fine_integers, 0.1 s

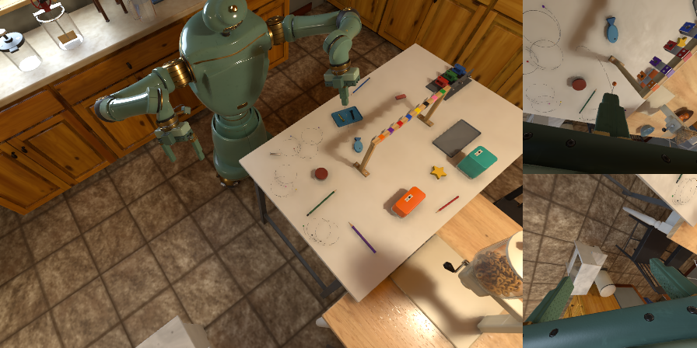R 511 -362 310, 48 -1 -87, 61 73 33, 110. L 593 241 297, 43 3 -90, 76 51 39, 0. Base. Camera 1116 -352 1153, -43 18 -88, 49 87 -6
51090,-36209,30977,9868,24679,2419,11000,59293,24149,29702,13434,23962,3489,0,0,0,0

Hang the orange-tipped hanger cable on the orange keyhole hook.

51090,-36207,30975,9870,24679,2414,11000,58958,25008,29449,17395,21687,4476,152,0,1,0
